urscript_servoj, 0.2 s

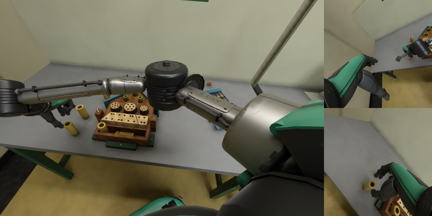R joints 84 -4 -88 72 42 -89 91, 531 134 110, -1 1 -100, 97 -24 -1, 42, tips 15 19 124, 24 76 126, 6 77 125, -10 40 65, -21 39 59. L joints 108 85 -62 117 94 -91 24, 410 331 396, 0 0 -100, -99 16 0, 96, tips 15 12 123, 21 -106 124, 4 -106 125, -13 -107 122, -28 -104 102. Torso joints 272. Base. Head -28 43. Camera 114 -39 505, 58 -34 -74, -46 -88 4
servoj([1.4691, -0.0785, -1.5355, 1.2537, 0.7297, -1.5580, 1.5858]) # right
rq_move(144) # right
set_thumb([0.015, 0.019, 0.124]) # right
set_index([0.024, 0.076, 0.126]) # right
set_middle([0.006, 0.077, 0.125]) # right
set_ring([-0.010, 0.040, 0.065]) # right
set_little([-0.021, 0.039, 0.059]) # right
servoj([1.8811, 1.4770, -1.0842, 2.0400, 1.6478, -1.5900, 0.4268]) # left
rq_move(0) # left
set_thumb([0.015, 0.012, 0.123]) # left
set_index([0.021, -0.106, 0.124]) # left
set_middle([0.004, -0.106, 0.125]) # left
set_ring([-0.013, -0.107, 0.122]) # left
set_little([-0.028, -0.104, 0.102]) # left
set_torso([0.272])
set_base([0.000, 0.000, 0.0000])
set_head([-0.4859, 0.7499])

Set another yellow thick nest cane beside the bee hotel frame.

servoj([1.4673, -0.0795, -1.5367, 1.2519, 0.7278, -1.5567, 1.5874]) # right
rq_move(139) # right
set_thumb([0.015, 0.017, 0.124]) # right
set_index([0.024, 0.076, 0.125]) # right
set_middle([0.007, 0.076, 0.125]) # right
set_ring([-0.010, 0.040, 0.066]) # right
set_base([0.000, 0.000, -0.0001])
